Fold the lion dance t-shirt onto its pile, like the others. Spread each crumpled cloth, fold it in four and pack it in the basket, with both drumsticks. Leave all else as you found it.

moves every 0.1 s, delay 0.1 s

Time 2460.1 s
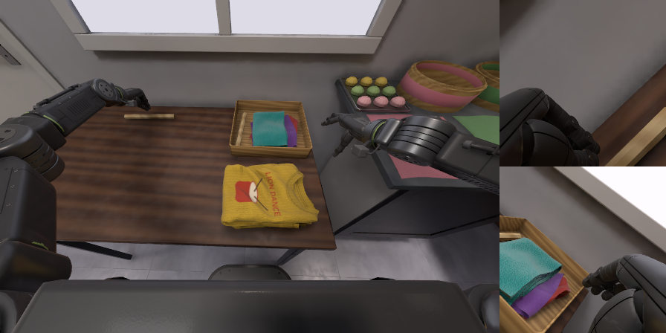C554 R557587335481593531484466593081t512490603i518588605m503589606r489590602l476588586e627555249 L393606400503596526489526404000t512465605i518457606m503459605r490458602l477456592e397558293 E500554

hold
hold
Lt501497499i500503499
hold
hold
Lt501496499
hold
hold
hold
Lt501497499
hold
hold
hold
Lt501496499
hold
hold
hold
Lt501497499
hold
hold
hold
Lt501496499
hold
hold
Lt501497499
hold
hold
Lt501496499
hold
hold
Lt501497499
hold
hold
Lt501496499
hold
hold
Lt501497499
hold
hold
hold
Lt501496499
hold
hold
hold
Lt501497499
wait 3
L500499499t501499499i500500499m500498500r500498500l499497500
L499500500500499500500t500509500i500491501m500492501r500492501l499493501
L498500500501498500500t500519500i500484501m499483501r500483501l500484501
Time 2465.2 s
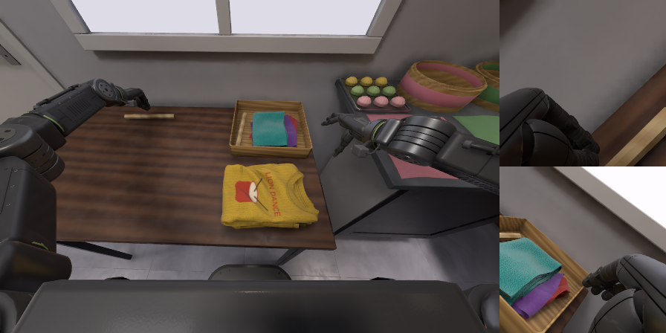C554 R557587335481593531484466593081t512490603i518588605m503589606r489590602l476588586e627555249 L393606400503596526489526404000t512465605i518457606m503458605r490457602l477456592e397558293 E500554

L497501501501497500500t500520500i500483500m501482500r500481500l500483500
L495502502501496500500i500486499m501488499r500487499l500489499
L494503502501495500500m501491500r500492499l501493499
L494505503501495500500m500495500l500495499
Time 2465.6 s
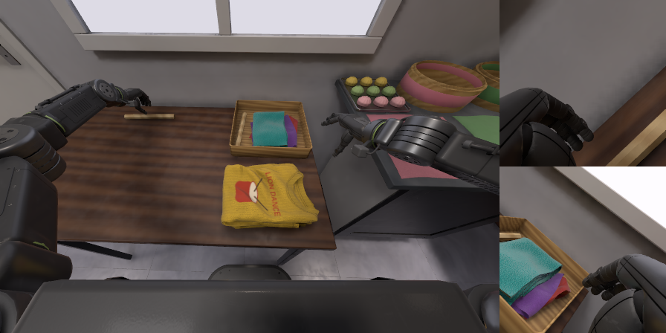C554 R557587335481593531484466593081t512490603i518588605m503589606r489590602l476588586e627555249 L392607401502596527492527404031t512484605i518439606m503440605r490438602l477439593e397559294 E500554

L494506503501495500500
L495507503501496500500
L496508503501496500500l500499500
L497510502
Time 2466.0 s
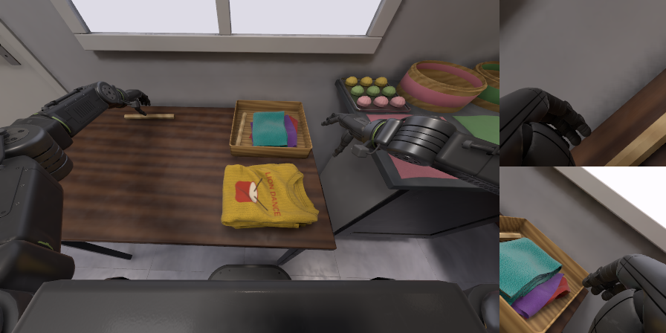C554 R557587335481593531484466593081t512490603i518588605m503589606r489590602l476588586e627555249 L390609402501596528497528404038t512486604i518435605m503435605r490435602l477434592e399560295 E500554

L497511501500497500500
L498511501
L500511501
L500512500
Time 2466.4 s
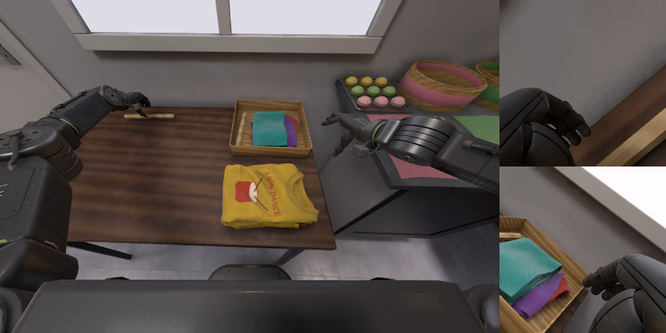C554 R557587335481593531484466593081t512490603i518588605m503589606r489590602l476588586e627555249 L389612403501596528499528404038t512486604i518435605m503435605r490435602l477433592e402562297 E500554

L500512499
L500513498
L500512497
L500509495499500501500
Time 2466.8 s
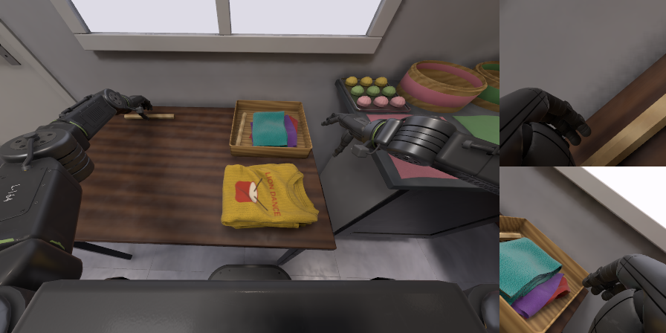C554 R557587335481593531484466593081t512490603i518588605m503589606r489590602l476588586e627555249 L389616403500596528500528404038t512486604i518435605m503435605r490435602l477433592e405565298 E500554

L501505493497500501500
L501502491495500500500
L501501488493500500500
L501500486492500500500
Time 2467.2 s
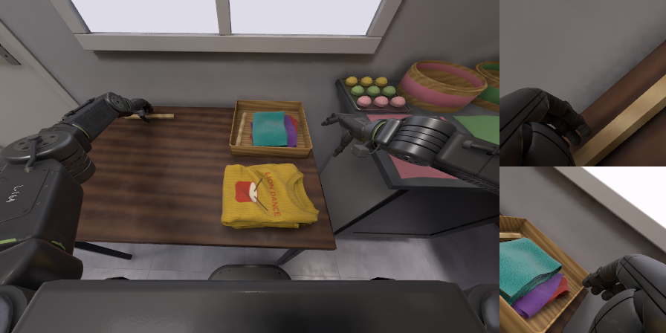C554 R557587335481593531484466593081t512490603i518588605m503589606r489590602l476588586e627555249 L389618402500597526500526403038t512486604i518435605m503435605r490435602l477433592e404566298 E500554

L500500484491500500500
L501501483489500500500
L500502481488500500500
L500502481487500500500
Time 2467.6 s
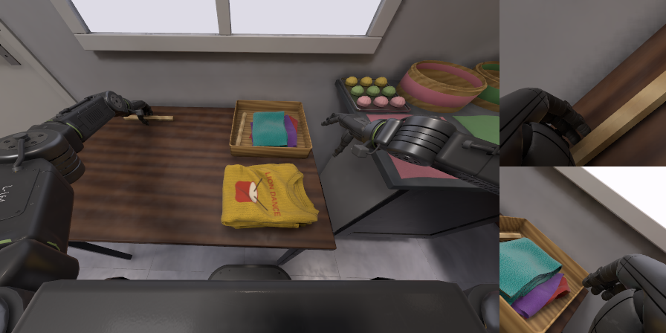C554 R557587335481593531484466593081t512490603i518588605m503589606r489590602l476588586e627555249 L389619399500598519500519402038t512486604i518435605m503435605r490435602l477433592e401563296 E500554

L500503480488500500500i499501500
L500504480489500500500i499502500m500502500
L500505480491500500500m500503500
L500503482m500502500e488492492
